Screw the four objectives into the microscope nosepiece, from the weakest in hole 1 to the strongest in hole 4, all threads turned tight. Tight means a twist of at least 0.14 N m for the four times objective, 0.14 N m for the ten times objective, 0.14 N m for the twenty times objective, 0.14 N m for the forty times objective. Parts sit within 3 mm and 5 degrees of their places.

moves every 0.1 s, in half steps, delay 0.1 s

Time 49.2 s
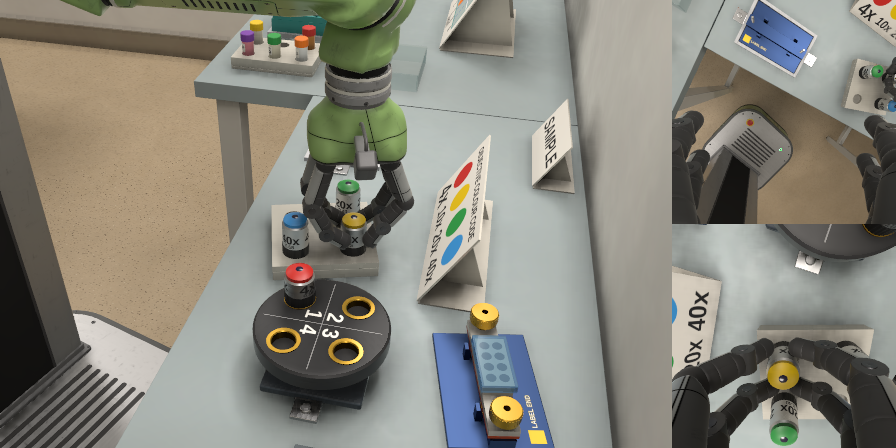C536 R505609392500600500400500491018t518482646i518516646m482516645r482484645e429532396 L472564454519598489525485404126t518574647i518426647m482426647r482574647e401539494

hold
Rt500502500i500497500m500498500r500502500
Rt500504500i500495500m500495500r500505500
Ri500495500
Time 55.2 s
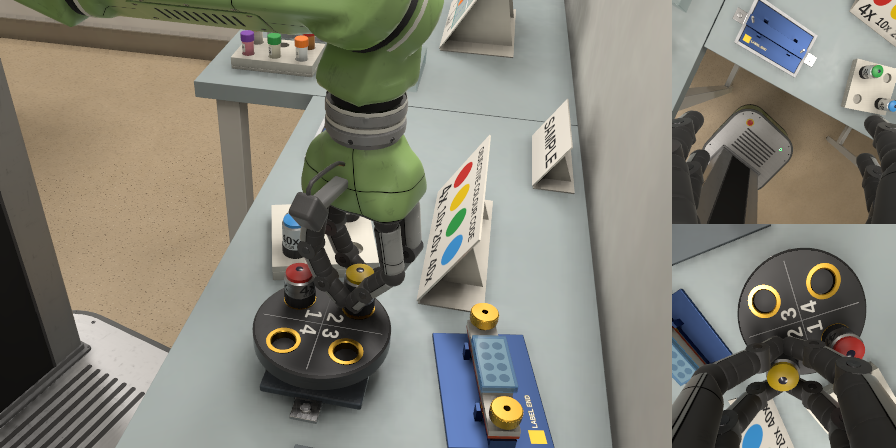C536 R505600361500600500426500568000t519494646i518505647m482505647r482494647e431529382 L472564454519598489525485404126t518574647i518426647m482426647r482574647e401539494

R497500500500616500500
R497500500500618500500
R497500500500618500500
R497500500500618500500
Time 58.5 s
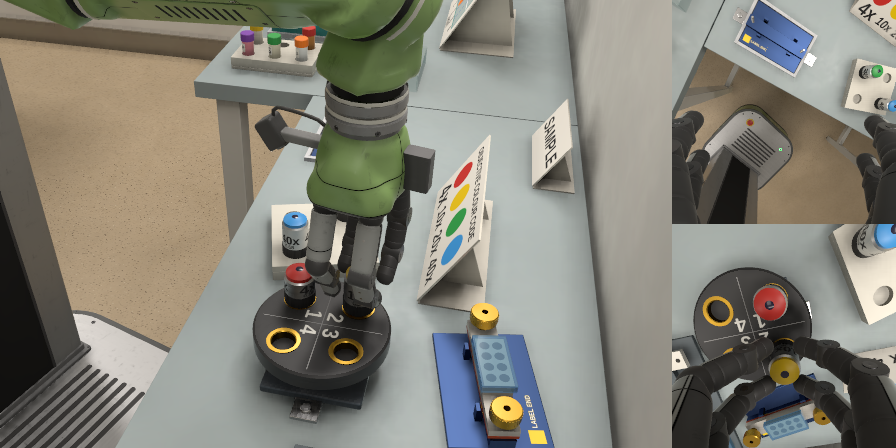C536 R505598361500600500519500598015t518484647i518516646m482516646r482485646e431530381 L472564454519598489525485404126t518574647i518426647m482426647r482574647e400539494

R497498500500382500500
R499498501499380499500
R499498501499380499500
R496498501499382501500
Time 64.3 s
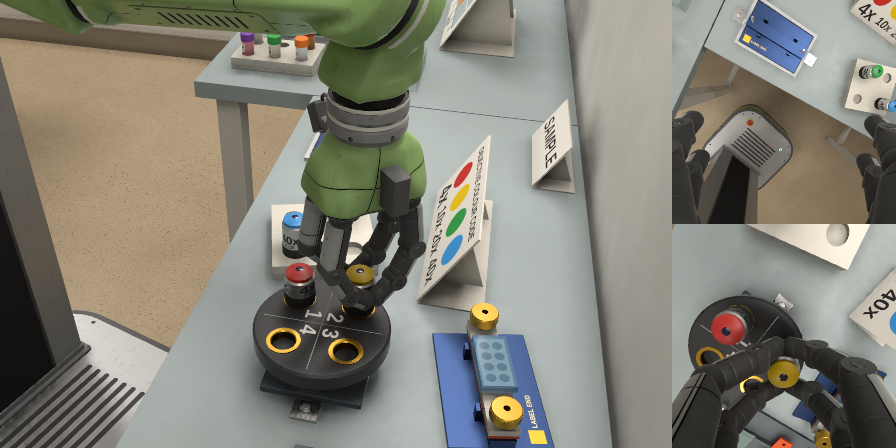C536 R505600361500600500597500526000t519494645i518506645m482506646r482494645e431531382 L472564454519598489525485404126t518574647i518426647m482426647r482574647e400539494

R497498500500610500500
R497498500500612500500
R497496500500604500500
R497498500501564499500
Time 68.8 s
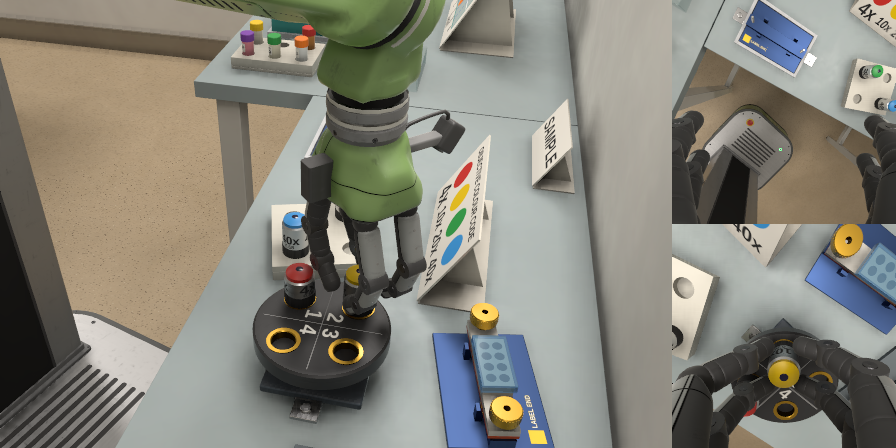C536 R505600361500600500552500415014t518485646i518515646m482516646r482485647e432521381 L472564454519598489525485404126t518574647i518426647m482426647r482574647e401539494

Rm500496500r500505500
Rt500505500i500496500m500495500r500505500
Rt500505500i500496500m500495500r500505500
Rt501500500i500496500m500495500r500505500
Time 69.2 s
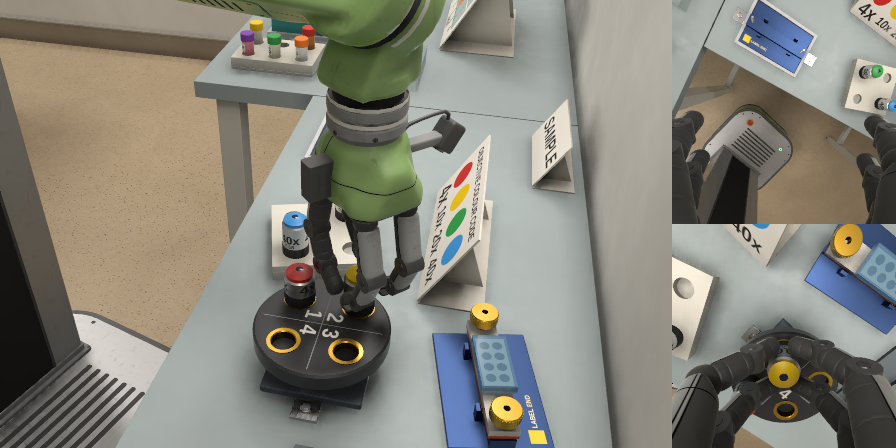C536 R505600361500600500552500415004t518491647i518510646m482510647r482490647e432521381 L472564454519598489525485404126t518574647i518426647m482426647r482574647e401539494

Rt500499500i500496500m500495500r500501500
Ri500495500m500501500
Rt500502499i500498499m500498499r500503499
Rt500506498i500494497m500493497r500509497
Rt500508497i500491496m500490496r500512495
hold
R499498501500504500500i500492496m500491496
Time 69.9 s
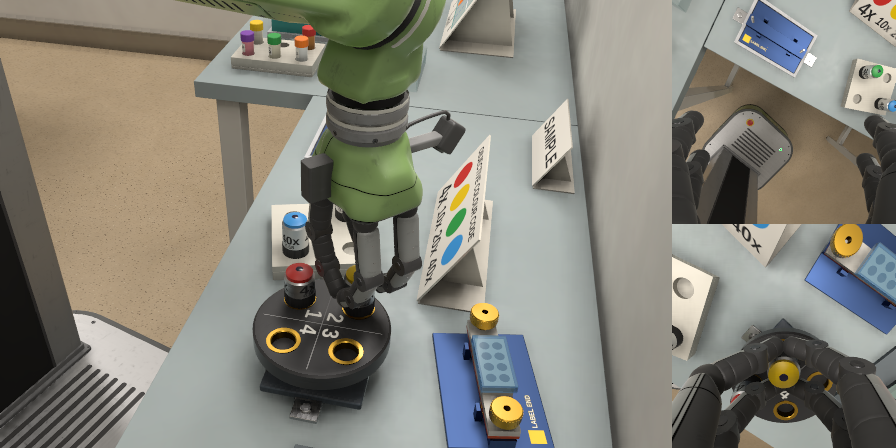C536 R505600361500600500552500415000t519493646i518507646m482506646r482494646e432521381 L472564454519598489525485404126t518574647i518426647m482426647r482574647e401539494

R499496501500520500500r500510496
R497496500500540500500
R497496500500570500500
R499496501500598500500
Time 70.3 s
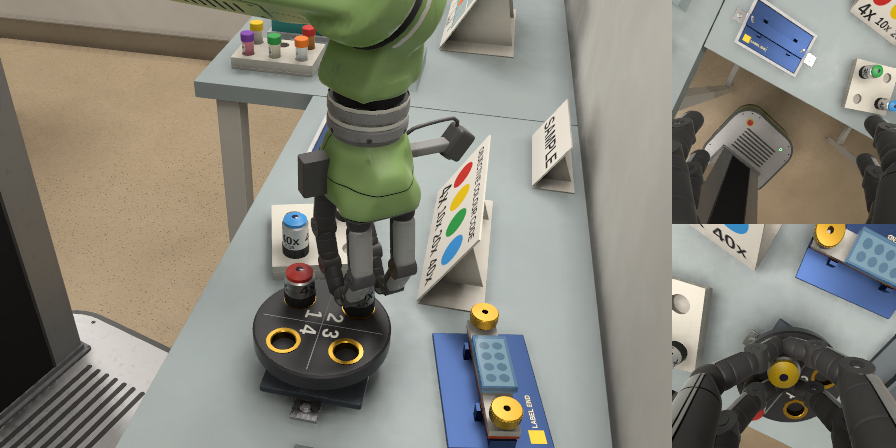C536 R505600361500600500524500403000t519493646i518506646m482507646r482494646e432522381 L472564454519598489525485404126t518574647i518426647m482426647r482574647e401539494

R499496501499608499500
R497496500499610499500t500506497i500490496m500489495r500511495
R497496500501610499500t500507497i500489495m500488495r500512494
R500496500501612499500t500508496m500487494r500513493
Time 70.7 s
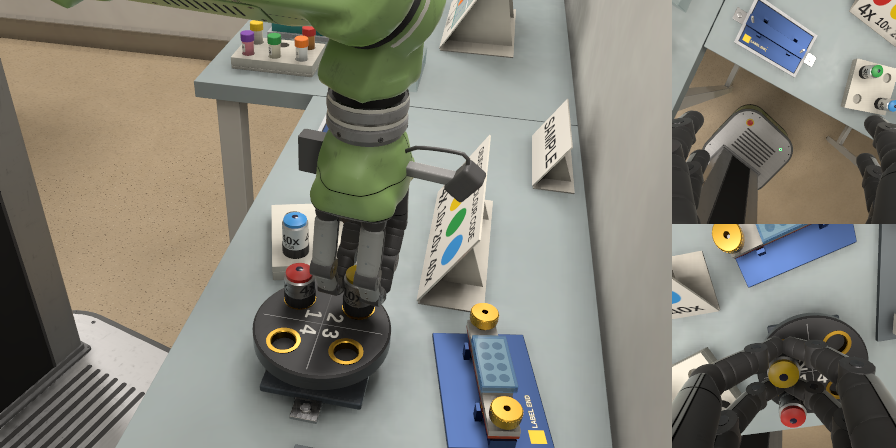C536 R505600361500600500445500416000t519493646i518506646m482506646r482494646e432525381 L472564454519598489525485404126t518574647i518426647m482426647r482574647e401539494

R499496501500612500500
R499496501499612499500i500489495r500513494
R500496500500610500500
R497496500500610500500
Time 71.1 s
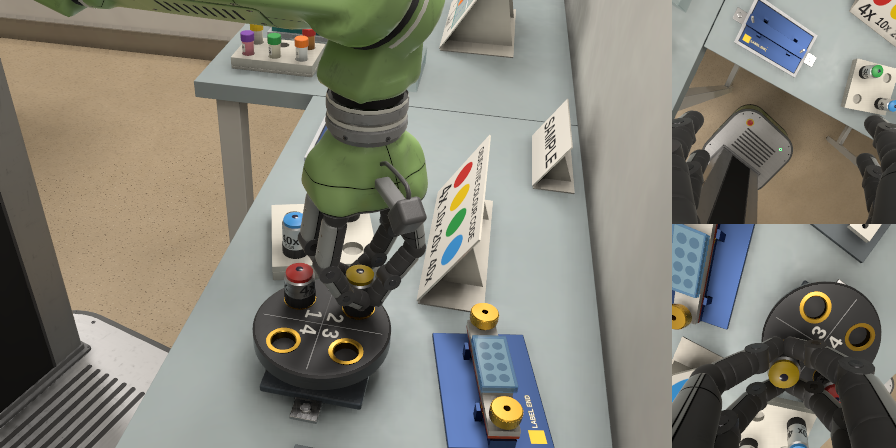C536 R505600361500600500401500485000t519494645i518506646m482506646r482495646e431526381 L472564454519598489525485404126t518574647i518426647m482426647r482574647e401539494

R497496500500610500500
R500496500500610500500
R500496500500612500500
R497496500500612500500t499507497
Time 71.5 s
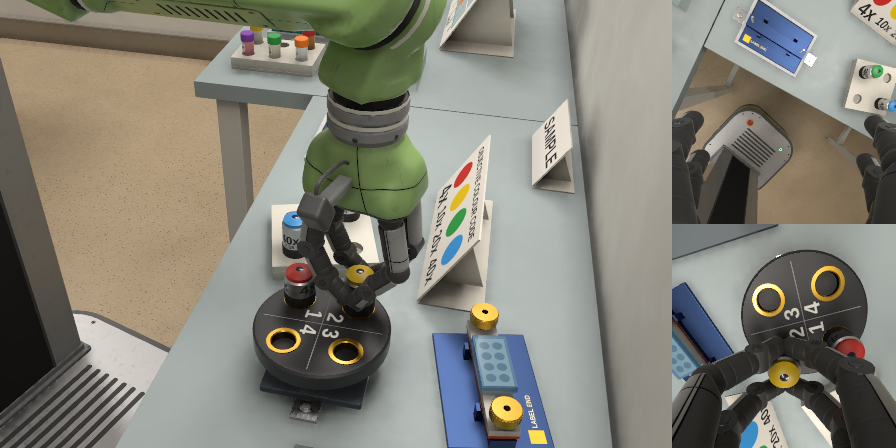C536 R505600361500600500422500563000t519494645i518506646m482506646r482495646e431528381 L472564454519598489525485404126t518574647i518426647m482426647r482574647e401539494

R497496500500610500500
R497496500500610500500
R499496501500612500500
R499496501500612500500
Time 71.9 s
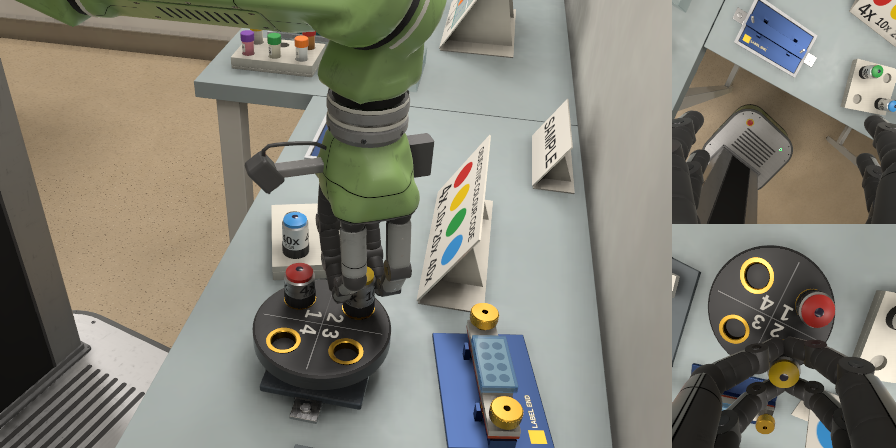C536 R505600361500600500494500600000t519494646i518506646m482506646r482495646e431529381 L472564454519598489525485404126t518574647i518426647m482426647r482574647e401539494

R497496500500610500500
R497496500500610500500
R497496500500610500500
R497496500500612500500
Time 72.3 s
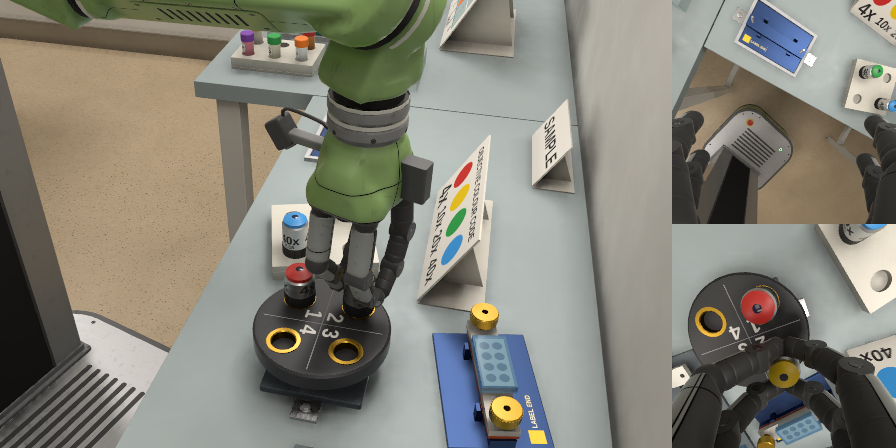C536 R505600361500600500569500572000t519494646i518506646m482506646r482495646e431529381 L472564454519598489525485404126t518574647i518426647m482426647r482574647e401539494

R497496500500612500500
R497496500499610499500
R499496501499610499500
R497496500501612499500
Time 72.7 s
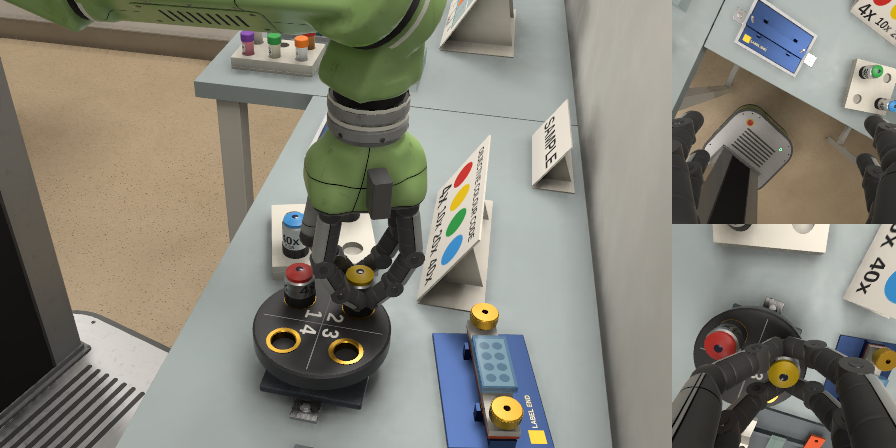C536 R505600361500600500600500497000t519494646i518506646m482506646r482495646e431530382 L472564454519598489525485404126t518574647i518426647m482426647r482574647e401539494

R497496500501612499500
R499498501500604500500
R499498501500564500500
R497496500
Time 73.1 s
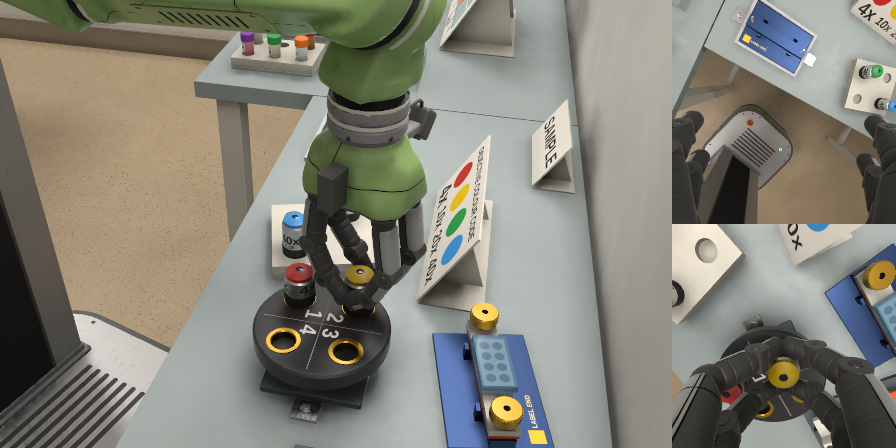C536 R505600361500600500575500434000t519494646i518506646m482506646r482495646e431530381 L472564454519598489525485404126t518574647i518426647m482426647r482574647e401539494

hold
hold
Rt500505498i500493497m500491496r500509496
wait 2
R499494501
hold
Ri500492496
hold
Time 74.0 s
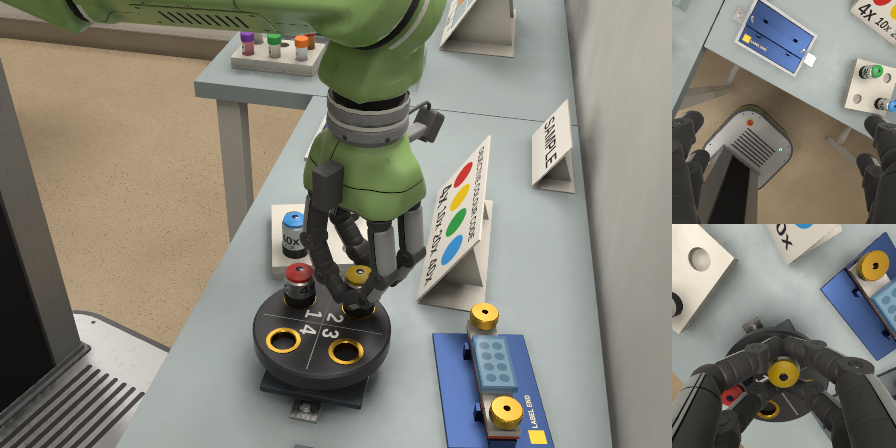C536 R505600361500600500575500433000t519494646i518506646m482506646r482494647e431530381 L472564454519598489525485404126t518574647i518426647m482426647r482574647e401539494

hold
Rt499502499i500496498m500495498r500505497
R497494500500496500500t499496500i500504500m500503500r500497499
R497490500500476500500t500492501i500509501m500508501r500491500
R497488500500452500500t500492500i500509500m500509500r500491500
R496492501500420500500t500493500i500507500m500508500r500492500
R496498501500394500500t500497500i500503500m500503500r500496500
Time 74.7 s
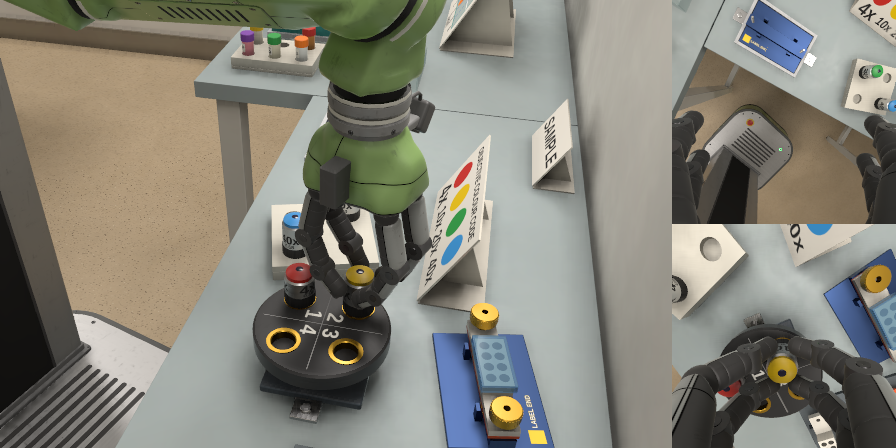C536 R505598361500600500589500455012t519485646i518514646m482514646r482486646e431530381 L472564454519598489525485404126t518574647i518426647m482426647r482574647e401539494

R499500501500384500500t500500501r500499500
R499500501500382500500t500501500
R497498500500382500500
R496500501500382500500
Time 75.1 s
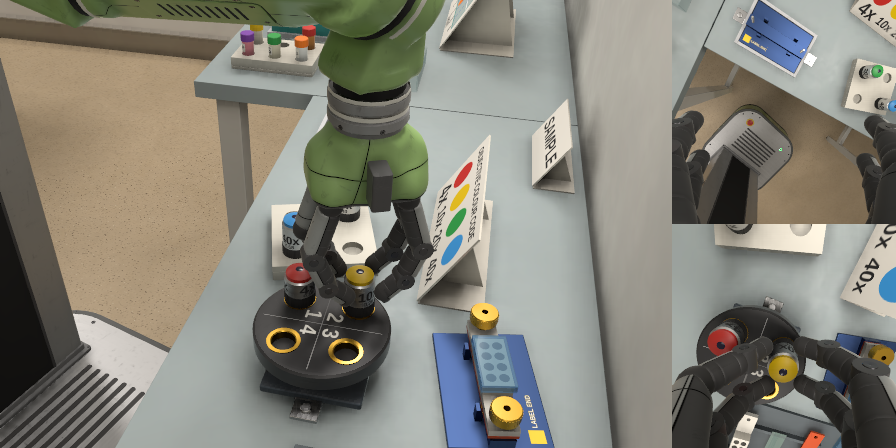C536 R506598361500600500592500539016t519484647i518516646m482516647r482484646e431529381 L472564454519598489525485404126t518574647i518426647m482426647r482574647e401539494

R497500500499382499500
R497498500499380499500
R497498500499382501500
R497498500499382501500
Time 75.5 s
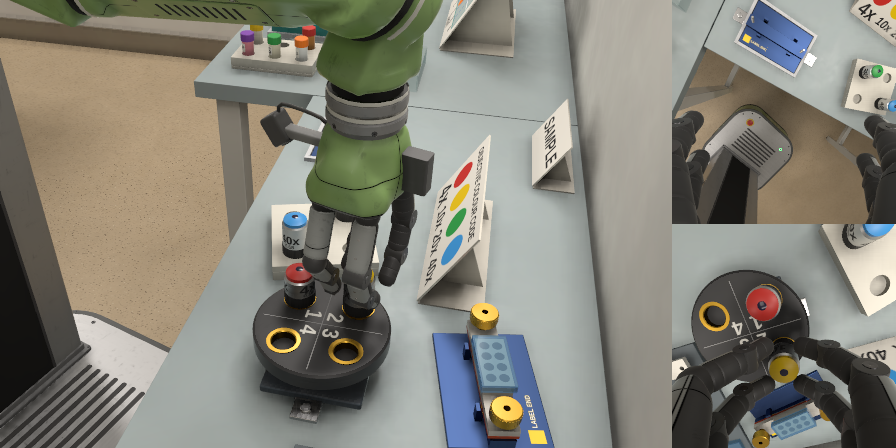C536 R505598361501600500528500596015t519484646i518516646m482516647r482484646e431529381 L472564454519598489525485404126t518574647i518426647m482426647r482574647e401539494

R499498501500380500500
R497498500500382500500
R497498500500382500500
R497498500500382500500
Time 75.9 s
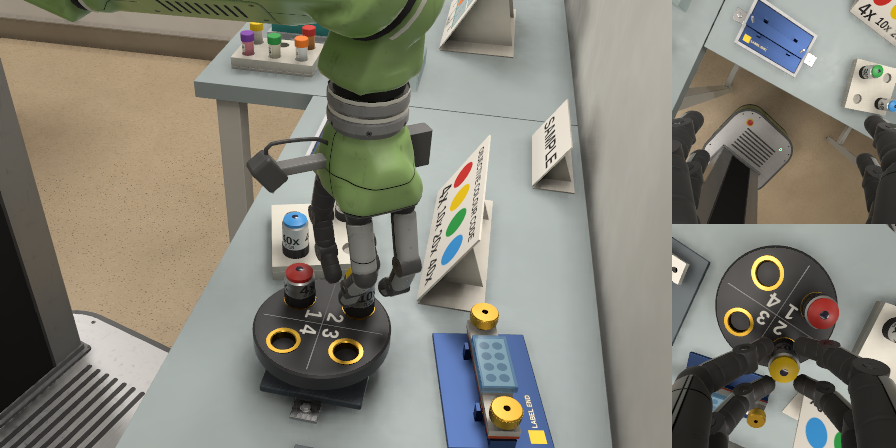C536 R505598361500600500443500582015t519484646i518516646m482516647r482484646e431528381 L472564454519598489525485404126t518574647i518426647m482426647r482574647e401539494

R499498501500380500500
R499498501500382500500
R499498501499382499500
R497498500499382499500
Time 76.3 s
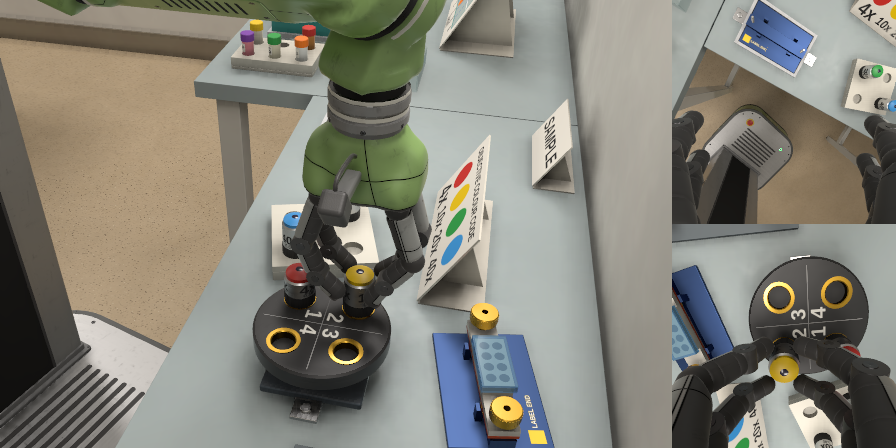C536 R505598361500600500400500507015t519484646i518516646m482516647r482484646e431526381 L472564454519598489525485404126t518574647i518426647m482426647r482574647e401539494

R496498501500380500500
R497498500500380500500
R497500500500382500500
R497498500500382500500
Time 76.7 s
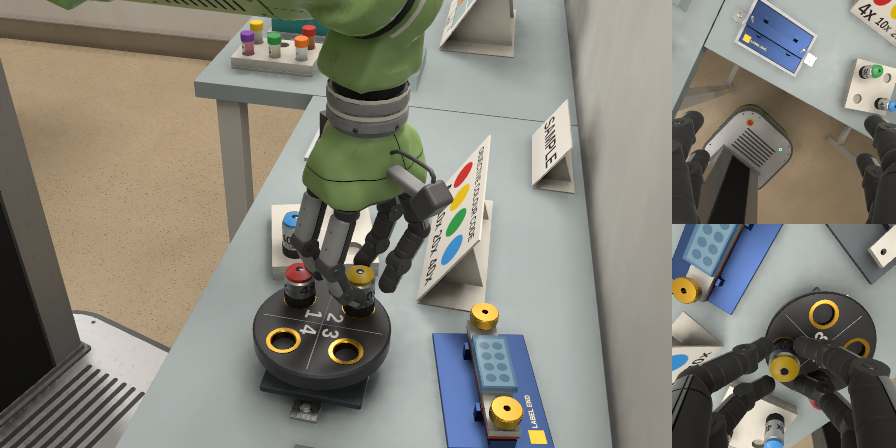C536 R505598361500600500432500427015t519484646i518516646m482516647r482484646e431524381 L472564454519598489525485404126t518574647i518426647m482426647r482574647e401539494

R497498500500382500500
R499500501500382500500
R499502501500382500500
R497506500500388500500
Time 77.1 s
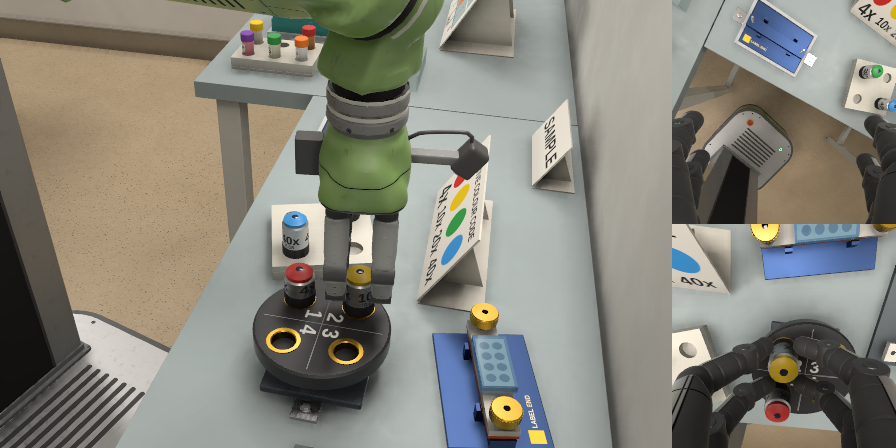C536 R505598361500600500514500401015t519484646i518516646m482516647r482484646e432522381 L472564454519598489525485404126t518574647i518426647m482426647r482574647e401539494

R497504500500430500500
R497500500500476500500
hold
hold
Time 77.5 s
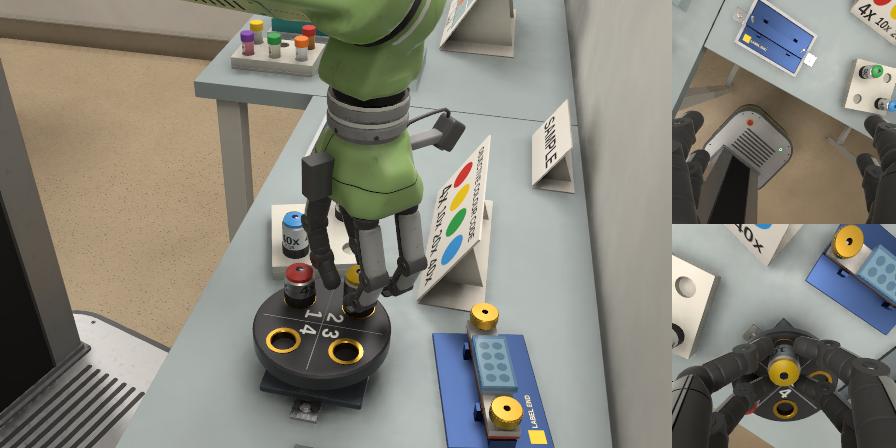C536 R505599361500600500553500415015t519484646i518516646m482516647r482484646e432521381 L472564454519598489525485404126t518574647i518426647m482426647r482574647e401539494

hold
hold
R499502501
hold
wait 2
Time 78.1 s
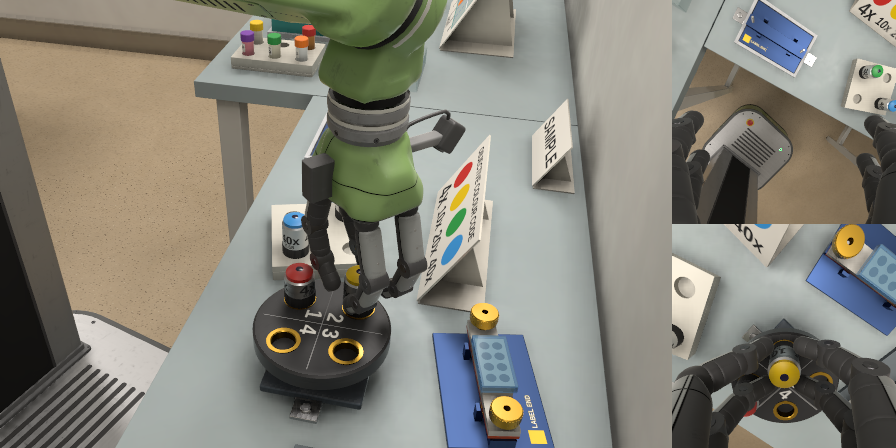C536 R505600361500600500553500415015t519484646i518516646m482516647r482484646e432521381 L472564454519598489525485404126t518574647i518426647m482426647r482574647e401539494

Rt500504500i500496500m500495500r500504500
hold
R497498500t500504500i500495500m500495500r500504500
Rt500504500i500495500m500495500r500504500
Rt500504500i500495500m500495500r500504500
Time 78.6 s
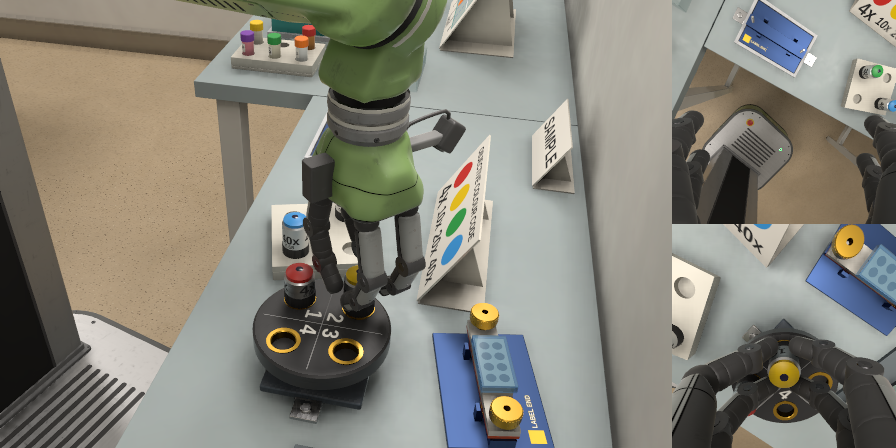C536 R505600361500600500553500415005t519489646i518511647m482510647r482489646e432521381 L472564454519598489525485404126t518574647i518426647m482426647r482574647e401539494

Rt500504500i500495500m500494500r500505500
Rt500505500i500495500r500505500
Rt500501499i500498499m500497498r500502499
Rt500505498i500492497m500490496r500508497
Rt500509496i500486494m500485493r500513494
R497498500500510500500t500510496i500485493m500484493r500515493
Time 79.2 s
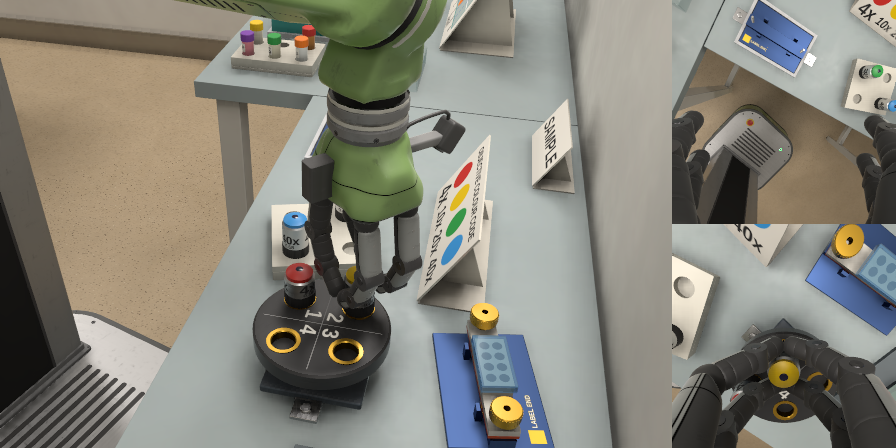C536 R505600361500600500553500415000t519494646i518506647m482506647r482493646e432521381 L472564454519598489525485404126t518574647i518426647m482426647r482574647e401539494

R497496500500528500500
R497496500499556499500t499507497i500488495m500488495r500511495
R499498501499586499500t499506497i500490495m500490495r500509496
R497498503501604499500
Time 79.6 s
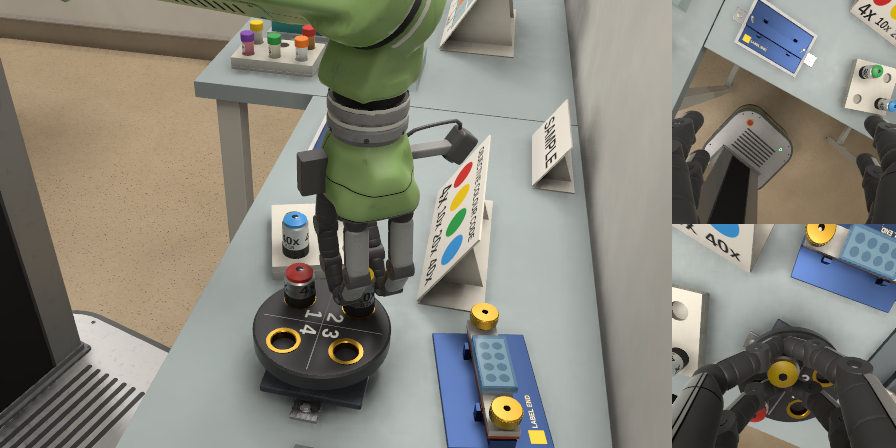C536 R505600361500600500515500401000t519494646i518506647m482505647r482493646e432523381 L472564454519598489525485404126t518574647i518426647m482426647r482574647e401539494

R499498501501610499500t500507497i500489495m500488495r500510496
R499498501500610500500t500508497i500487494m500487494r500512495
R499496501500612500500t500509496i500486493m500486493r500513494
R499498501500612500500
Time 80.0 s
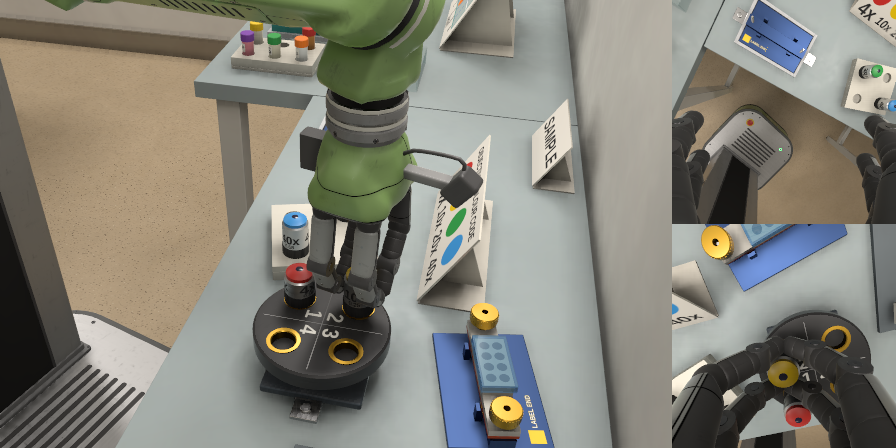C536 R505600361500600500438500422000t519494646i518506647m482505647r482494646e431525381 L472564454519598489525485404126t518574647i518426647m482426647r482574647e401539494

R499498501500612500500
R499496501500610500500
R497498500500610500500
R499498501499612499500
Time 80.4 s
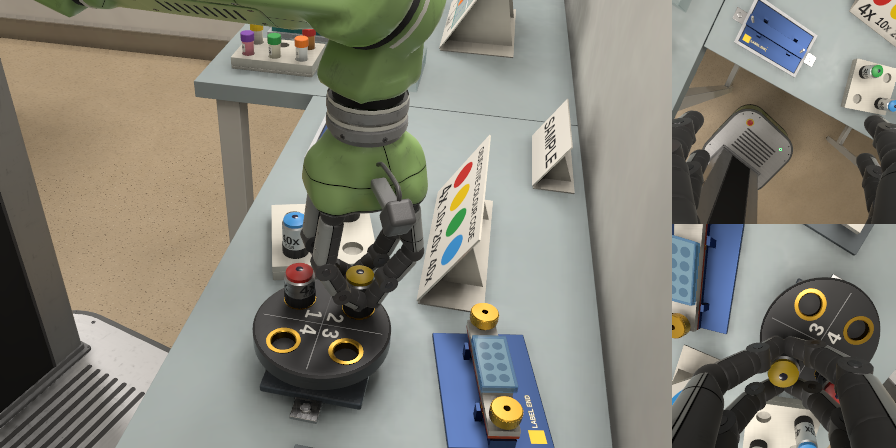C536 R505600361500600500400500493000t519494646i518506646m482505647r482494646e431527381 L472564454519598489525485404126t518574647i518426647m482426647r482574647e401539494

R499498501499612499500
R497498500500610500500
R499498499501610499500
R499498499500610500500m500486493
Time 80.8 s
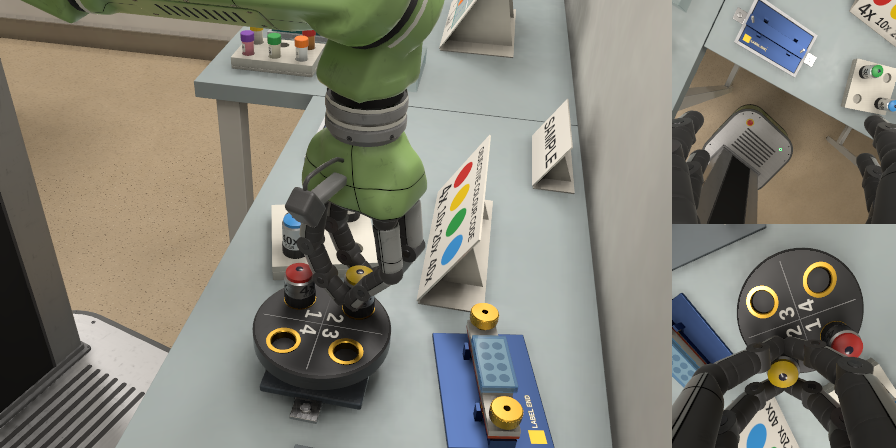C536 R505600361500600500428500569000t519494646i518506646m482505647r482494646e431528382 L472564454519598489525485404126t518574647i518426647m482426647r482574647e401539494

R497496500500612500500
R497498500500612500500
R497498500501610499500
R497498500501610499500
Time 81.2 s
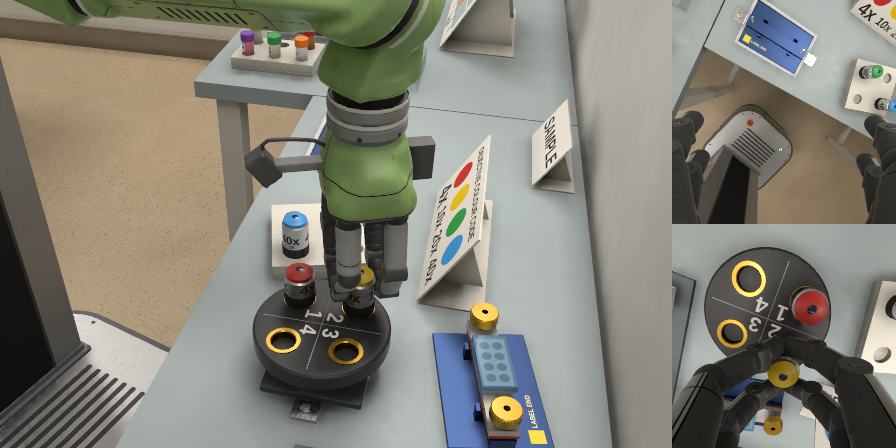C536 R505600361500600500503500600000t519494646i518506646m482505647r482494646e431529382 L472564454519598489525485404126t518574647i518426647m482426647r482574647e401539494

R497498500500612500500
R497498500500612500500
R497498500500612500500
R497498500500612500500
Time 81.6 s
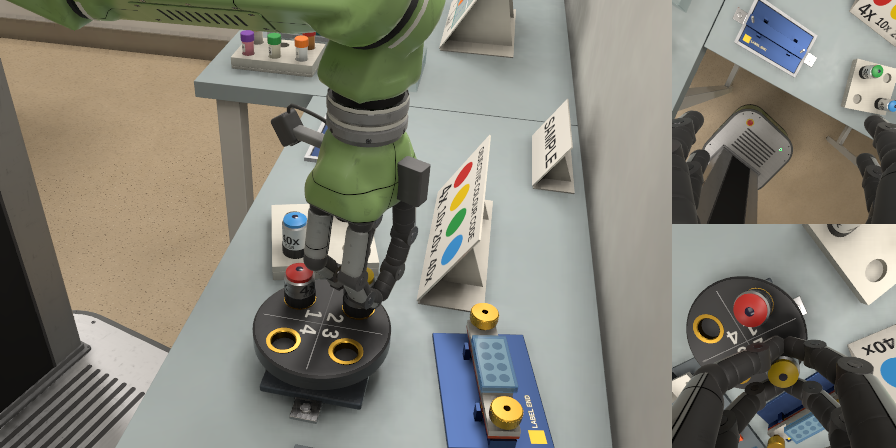C536 R505600361500600500576500565000t519494646i518506646m482505647r482494646e431530382 L472564454519598489525485404126t518574647i518426647m482426647r482574647e401539494

R497498500500610500500
R497496500501610499500
R497498500501610499500
R497498500500610500500
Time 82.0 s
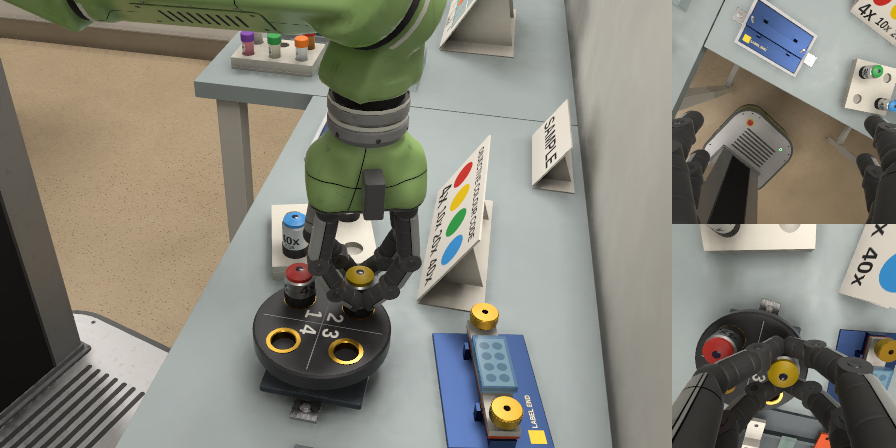C536 R505600361500600500599500488000t519494646i518506646m482505647r482494646e431530381 L472564454519598489525485404126t518574647i518426647m482426647r482574647e401539494

R496498501500612500500
R496498501499586499500
R497498500500542500500
Rt499507496i500488494m500488494r500511495
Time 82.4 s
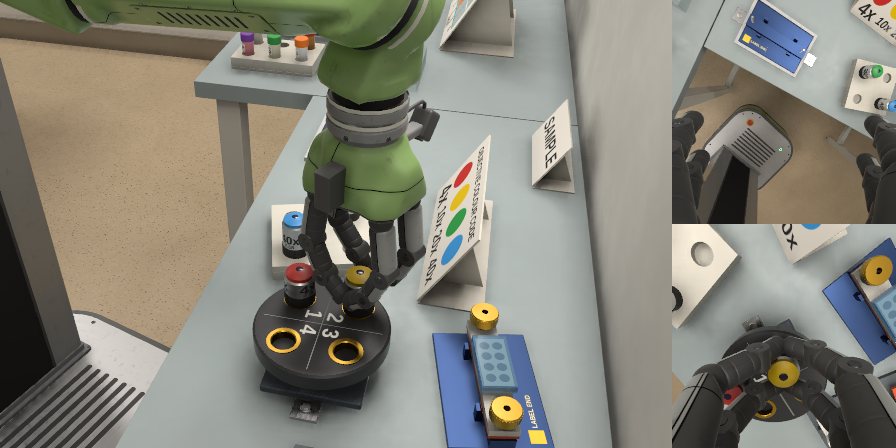C536 R505600361500600500575500434000t519494646i518506646m482505647r482494646e431530382 L472564454519598489525485404126t518574647i518426647m482426647r482574647e401539494

Rt499506497i500490495m500490495r500509496
hold
Rt499504498i500493497m500492496r500507497
R497496500t499495500i500503499m500503499r500497499
Rt500485500i500514500m500515500r500486500
Rt500482500i500518500m500518500r500483500
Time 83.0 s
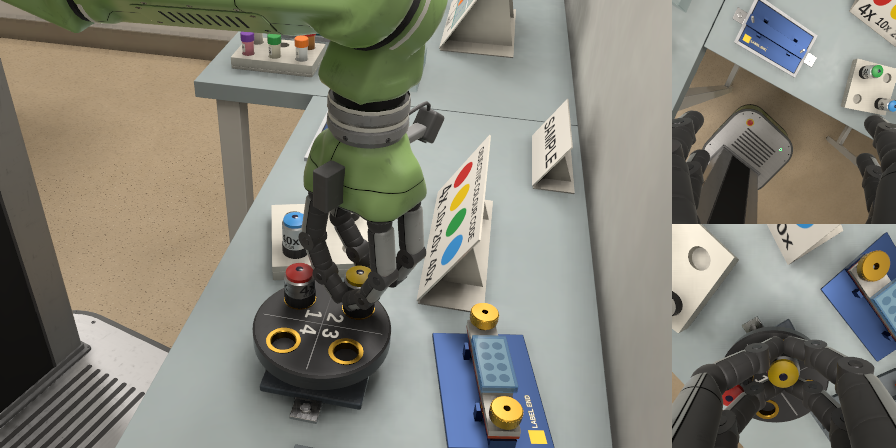C536 R505600361500600500575500434000t519491646i518508646m482507646r482492646e431530381 L472564454519598489525485404126t518574647i518426647m482426647r482574647e401539494

Rt500486501i500517501m500517501r500483501
R497498503t500494500i500508500m500509500r500492500
Rt500499500m500503500r500497500
hold
